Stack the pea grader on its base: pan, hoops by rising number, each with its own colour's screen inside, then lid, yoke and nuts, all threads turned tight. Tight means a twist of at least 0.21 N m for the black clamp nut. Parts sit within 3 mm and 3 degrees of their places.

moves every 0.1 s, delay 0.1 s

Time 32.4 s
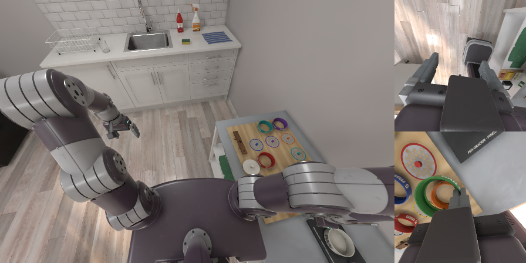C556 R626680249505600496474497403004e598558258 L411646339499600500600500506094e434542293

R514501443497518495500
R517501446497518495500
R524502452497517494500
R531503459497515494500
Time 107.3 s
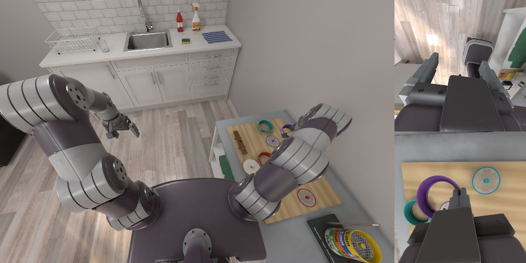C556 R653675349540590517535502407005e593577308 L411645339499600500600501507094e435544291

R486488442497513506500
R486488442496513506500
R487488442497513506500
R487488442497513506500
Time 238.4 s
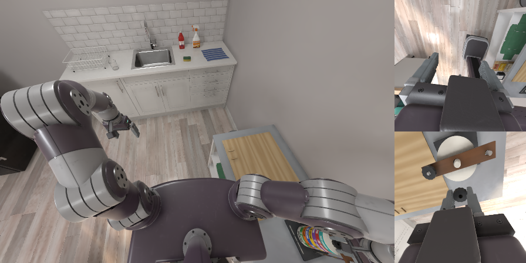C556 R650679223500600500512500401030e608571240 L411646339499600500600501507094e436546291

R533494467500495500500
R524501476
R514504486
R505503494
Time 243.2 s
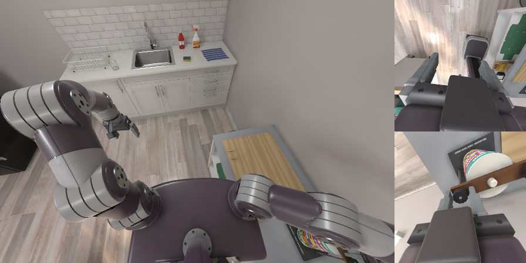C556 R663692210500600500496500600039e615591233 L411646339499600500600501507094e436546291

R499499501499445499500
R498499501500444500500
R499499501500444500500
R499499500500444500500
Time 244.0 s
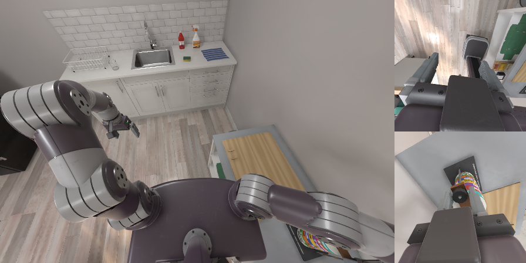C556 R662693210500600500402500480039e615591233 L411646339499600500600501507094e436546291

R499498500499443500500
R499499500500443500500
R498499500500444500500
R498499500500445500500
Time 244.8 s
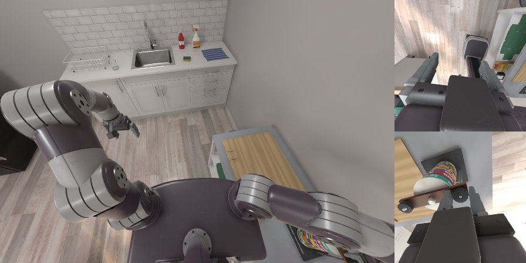C556 R662692210500600500521500402039e615591233 L411646339499600500600501507094e436546291

R499499500500444500500
R499499500500444500500
R499499500500444499500
R499499500500444499500
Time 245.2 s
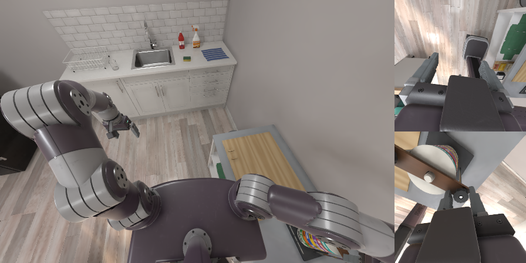C556 R662693210500600500587500450039e615591233 L411646339499600500600501507094e436546291

R499499500499444500500
R499499500499448500500
R499499501500467500500
hold
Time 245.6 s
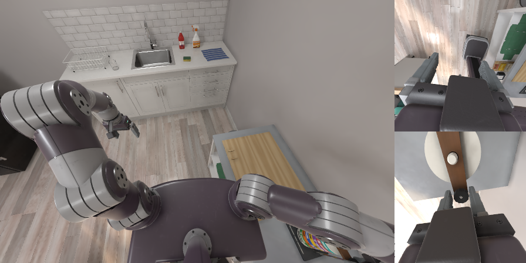C556 R663693210500600500597500525039e615592233 L411646339499600500600501507094e436546291

hold
hold
R499498500
hold
R500499500
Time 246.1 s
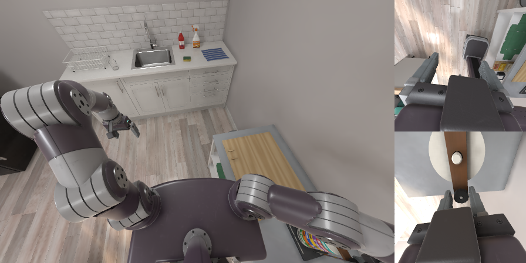C556 R663693210500600500596500529039e615592233 L411646339499600500600501507094e436546291

R500499501500500500461
hold
hold
hold
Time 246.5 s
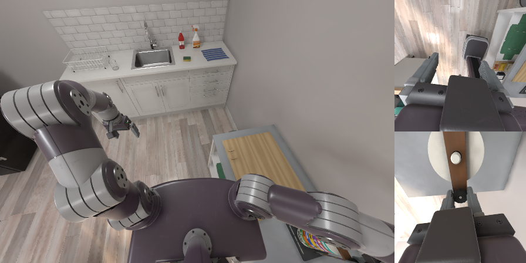C556 R663693210500600500596500528030e615592233 L411646339499600500600501507094e436546291

R499499501500503500500
R499499501500523500500
R499499501500544500500
R499499501500555500500
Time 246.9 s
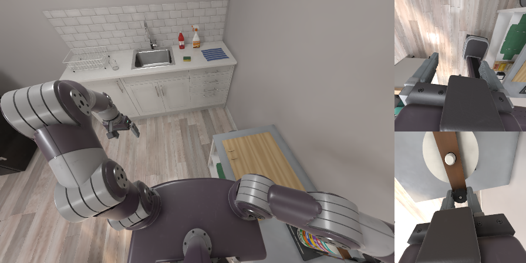C556 R663693210500600500600500496030e615592233 L411646339499600500600501507094e436546291

R499499501500556500500
R499499501500556500500
R499499501500556500500
R499499501500556500500
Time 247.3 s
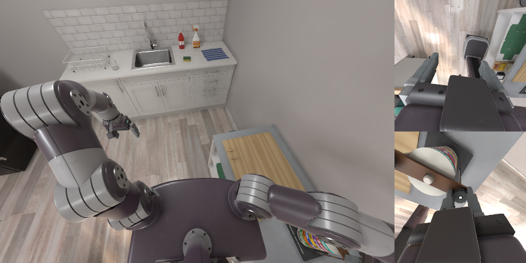C556 R663693210500600500571500430030e615592233 L411646339499600500600501507094e436546291

R499499501501556500500
R499499501501556500500
R499498500500557500500
R499498500500556500500
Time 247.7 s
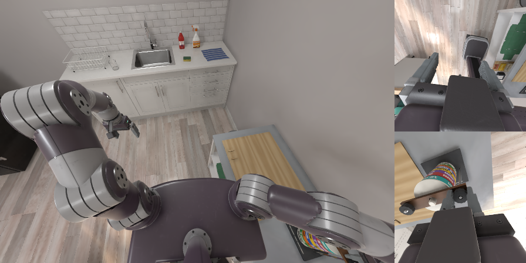C556 R663693210500600500485500401030e615592233 L411646339499600500600501507094e436546291

R499498500500556500500
R499498500500556500500
R499498500500556499500
R499498500500557499500
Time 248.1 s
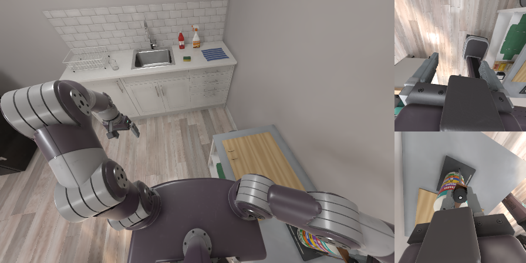C556 R663693210500600500423500436030e615592233 L411646339499600500600501507094e436546291

R499498500501557500500
R499498500501556500500
R499498500500556499500
R499498500500557499500e502496499 Le500501500
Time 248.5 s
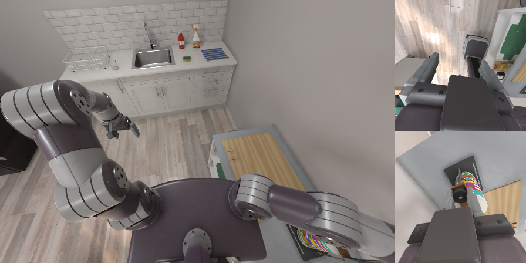C556 R663693210500600500401500514030e615592233 L411646339499600500600501507094e436546291

R499498500500553500510
R499498500500533500509
R498498500500512499500
hold
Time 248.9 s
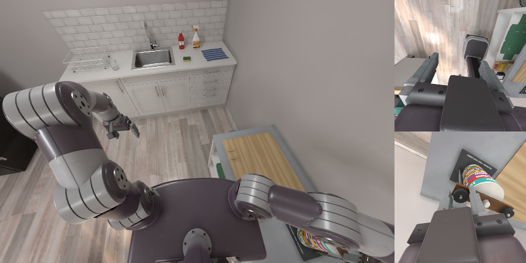C556 R663693210500600500427500568039e615592233 L411646339499600500600501507094e436546291

R499499501500496500500
R500500501500476500500
R499500501500456500500
R499499500500446500500
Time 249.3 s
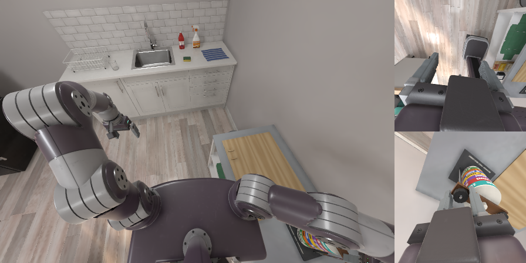C556 R663693210500600500409500541039e615592233 L411646339499600500600501507094e436546291

R499498500499444500500
R498499500499444500500
R498499501500443500500
R499499501500444500500
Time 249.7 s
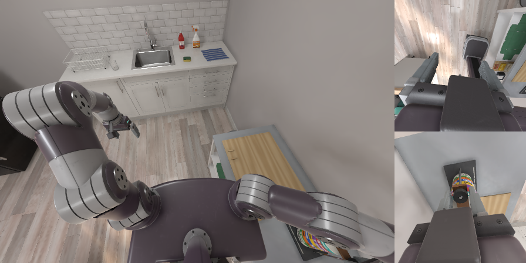C556 R663693210500600500405500469039e615592233 L411646339499600500600501507094e436546291

R499499500500444500500
R499499500500444500500
R498499500500444500500
R498499501500444500500
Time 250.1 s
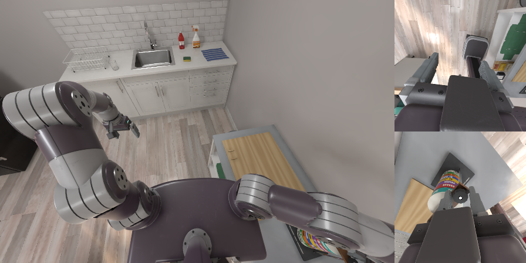C556 R663693210500600500459500409039e615592233 L411646339499600500600501507094e436546291

R499499501500444500500
R499498500499444500500
R499498500499444499500
R499499501500444499500
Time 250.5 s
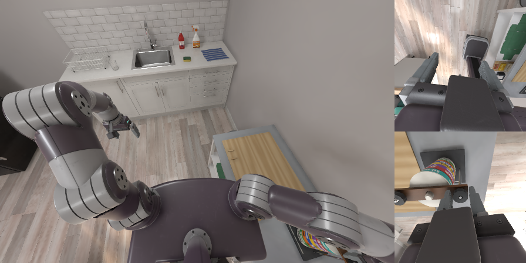C556 R663693210500600500541500409039e615592233 L411646339499600500600501507094e436546291

R499499500500444500500
R499499500499444500500
R499498500499444500500
R499498501500444500500
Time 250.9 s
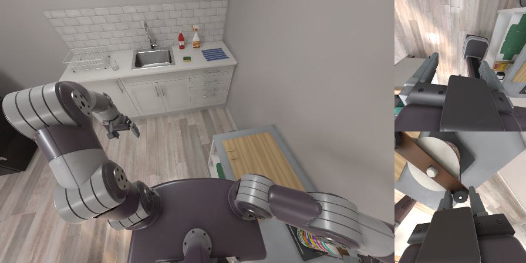C556 R663693210500600500595500469039e615592233 L411646339499600500600501507094e436546291

R499499501500448500500
R499499500500467500500
hold
R499499500500498499500
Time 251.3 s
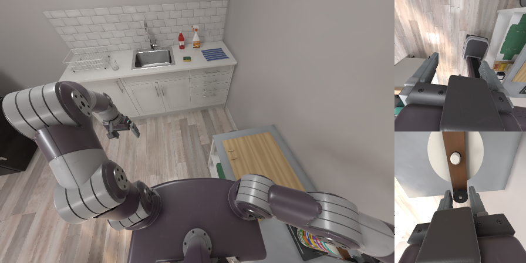C556 R663693210500600500596500529039e615592233 L411646339499600500600501507094e436546291

hold
hold
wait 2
R499498500
R498497500
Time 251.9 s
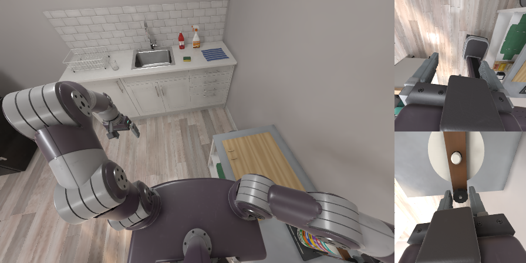C556 R663693210500600500596500529039e615592233 L411646339499600500600501507094e436546291

hold
hold
hold
R499499501500500500461
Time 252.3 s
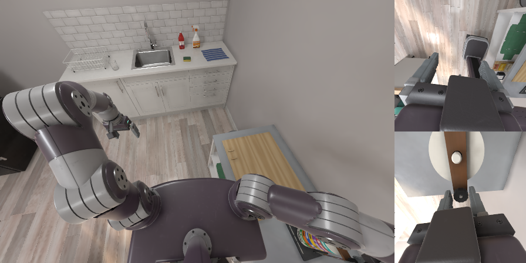C556 R663693210500600500596500529039e615591233 L411646339499600500600501507094e436546291

hold
hold
hold
R498499500500512500500
R498499500500534500500
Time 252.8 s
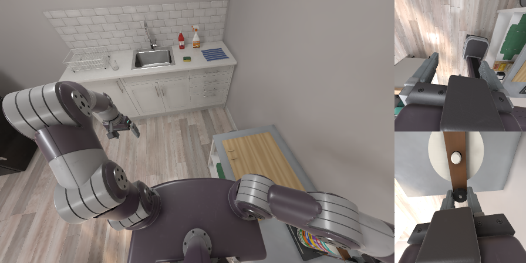C556 R663693210500600500596500529031e615591233 L411646339499600500600501507094e436546291

R498499500500549500500
R498499500500554500500
R498499500501555500500
R499499500501555500500
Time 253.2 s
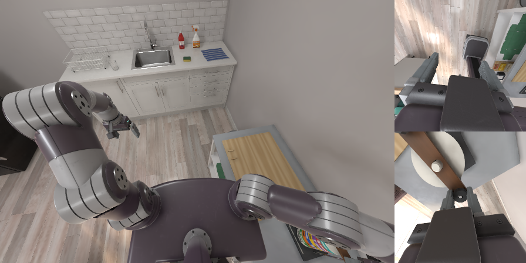C556 R663693210500600500595499468031e615591233 L411646339499600500600501507094e436546290

R499499500501554500500
R499499500501554501500
R499499500501555501500
R499499500500555500500
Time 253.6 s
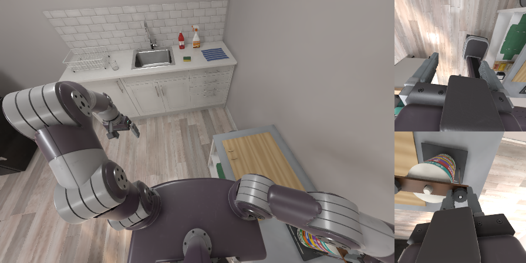C556 R663693210500600500541500409031e615592233 L411646339499600500600501507094e436546290

R499499500500554500500
R499499500500555500500
R499499500500555500500
R499499500500555500500
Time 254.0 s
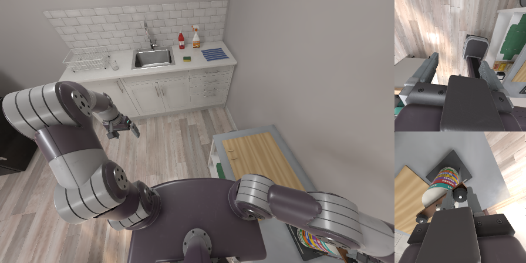C556 R663693210500600500453500412030e615592233 L411646339499600500600501507094e436546290

R499499500500554499500
R499499500500554499500
R499499500501555500500
R499499500501555500500
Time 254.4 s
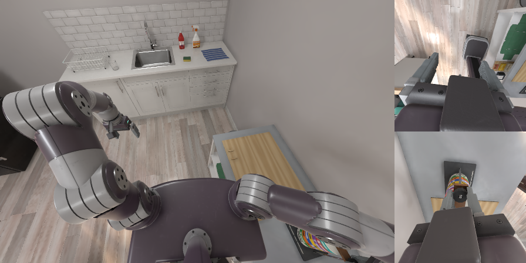C556 R663693210500600500407500464030e615592233 L411646339499600500600501507094e436546290

R498499500500555500500
R498499500500554500500
R498499500500554500500
R498499500500555500500
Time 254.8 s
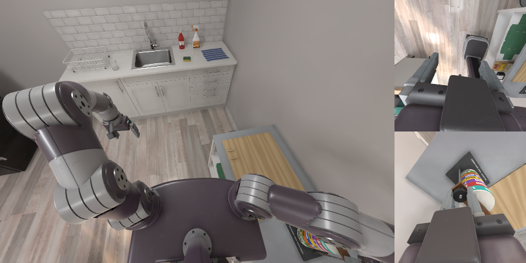C556 R663693210500600500410500543030e615592233 L411646339499600500600501507094e436546290

R498499500500543500510
R498499500500521500508
hold
hold
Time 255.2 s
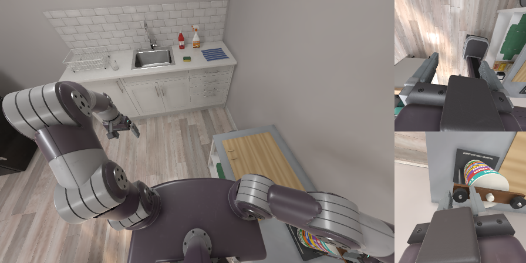C556 R663693210500600500449500586040e615592233 L411646339499600500600501507094e436546291

R500499500500487500500
R499499500500466500500
R499498501500451500500
R499498501500446500500
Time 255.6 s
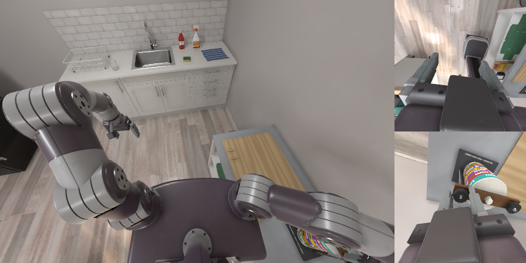C556 R663693210500600500431500572038e615592233 L411646339499600500600501507094e436546291

R499499500500445499500
R499499500500445499500
R499499500499445500500
R498499501499445500500
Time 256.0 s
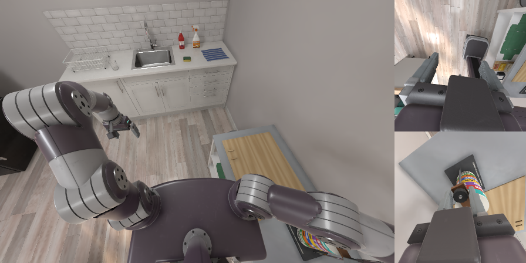C556 R663693210500600500400500500038e615592233 L411646339499600500600501507094e436546291

R498499501500446500500
R499499500500446500500
R499499500500445500500
R499499500500446500500
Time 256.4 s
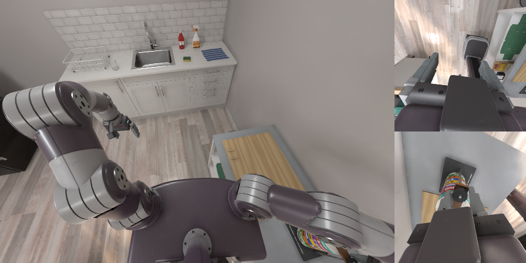C556 R663693210500600500431500427038e615592233 L411646339499600500600501507094e436546290

R499499500500445500500
R499499501499445500500
R499499501499446500500
R499498501500446500500
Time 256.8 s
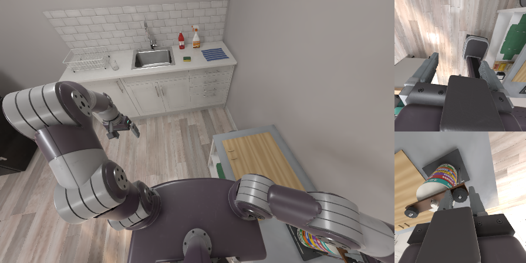C556 R663693210500600500516500401038e615592233 L411646339499600500600501507094e436546291

R499498500500445500500
R498499500500446499500
R498499500500446499500e502496499 Le500501500
R499499500500445500500
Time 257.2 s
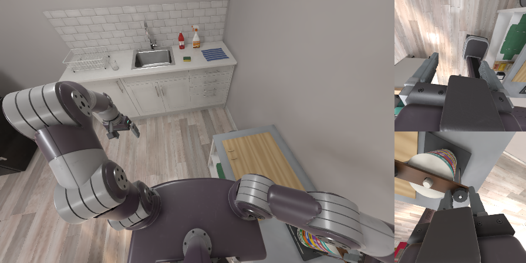C556 R663693210500600500576500435038e615592233 L411646339499600500600501507094e436546291

R499499500499446500500
R499499501499445500500
R499499501500457500500
R498499501500479500500
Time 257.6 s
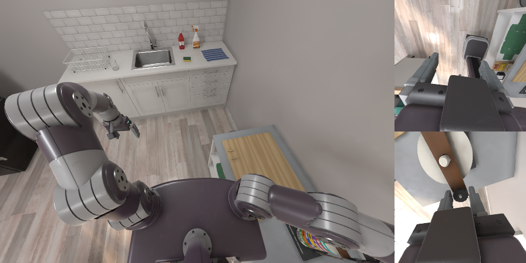C556 R663693210500600500599500511038e615592233 L411646339499600500600501507094e436547291

hold
hold
R499499500
R499499500500500500461
hold
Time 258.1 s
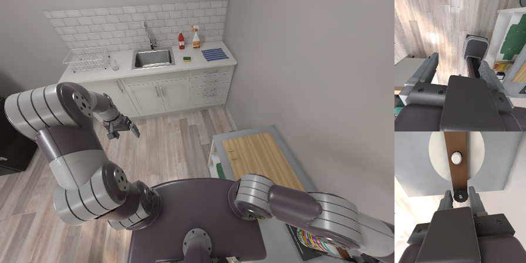C556 R663693210500600500596500529038e615592233 L411646339499600500600501507094e436547290

hold
hold
R498499500500513500500
R498499500500534500500
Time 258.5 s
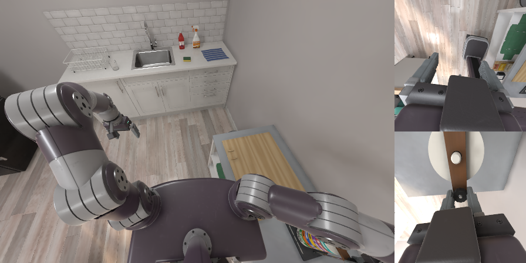C556 R663693210500600500596500529031e615592233 L411646339499600500600501506094e436547290

R498499500500549500500
R498499500500554500500
R499499500500554500500
R499499500500555500500
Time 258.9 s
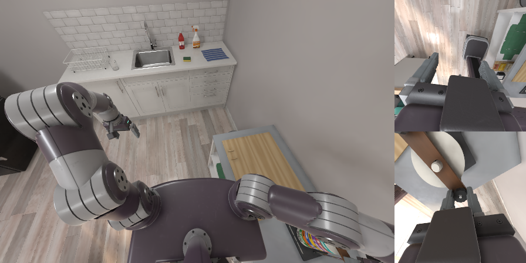C556 R663693210500600500594500467031e615592233 L411646339499600500600501507094e436547290

R499499500500555500500
R499499500500554500500
R499498500500555499500
R499498500500554499500
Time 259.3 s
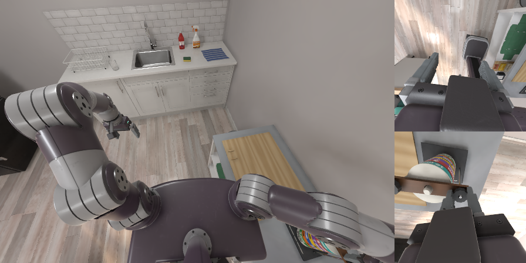C556 R663693210500600500541500409031e615592233 L411647339499600500600501507094e436547290

R499498500500555500500
R499498500500554500500
R499498500500555500500
R499498500500555499500
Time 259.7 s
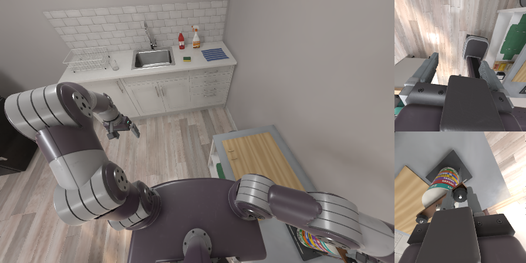C556 R663693210500600500462500407031e615592233 L411646339499600500600501507094e436547290

R499498500500554499500
R499498500501554500500
R499498500501555500500
R499498500500555499500
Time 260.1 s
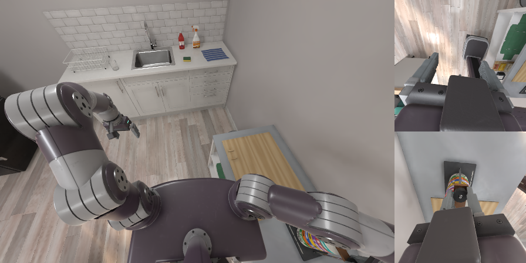C556 R663693210499600500404500473031e615592233 L411646339499600500600501507094e436547290

R498498500500554499500
R498498500500555500500
R498498500500555500500
R498498500500555500500
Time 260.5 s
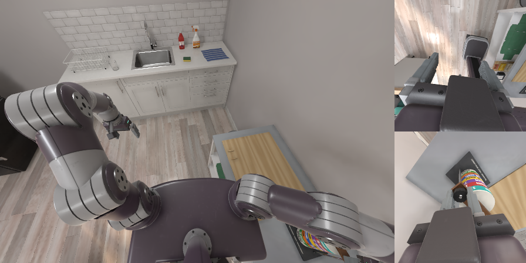C556 R663693210500600500410500543031e615592233 L411646339499600500600501507094e435547290

R498498500500542500510
R498498500500520500508
hold
hold
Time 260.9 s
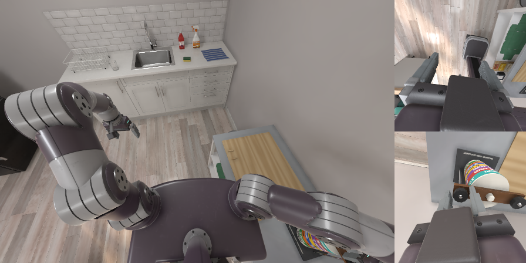C556 R663693210500600500449500586041e615592233 L411647339499600500600501507094e436547290

R500499501500488500500
R500499501500466500500
R499499500500451500500
R498499500500446500500
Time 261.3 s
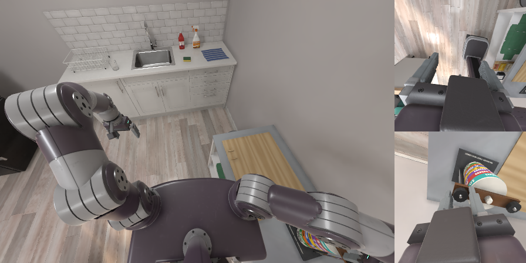C556 R663693210500600500431500572039e615592233 L411646339499600500600501507094e436547290

R498499500500446500500
R499499500500445499500
R499499501500445499500
R499499501500445500500
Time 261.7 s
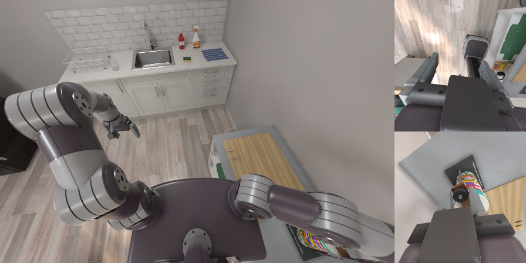C556 R663693210500600500400500500039e615592233 L411647339499600500600501507094e436547290

R498499500499445500500
R499499500499446500500
R499498500500446500500
R499499501500445500500
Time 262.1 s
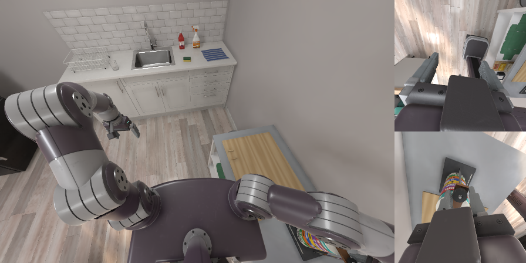C556 R663693210500600500439500421039e615592233 L411646339499600500600501507094e436547290

R499499500500445500500
R498499500499445500500
R498499500499445500500
R499498501500446500500
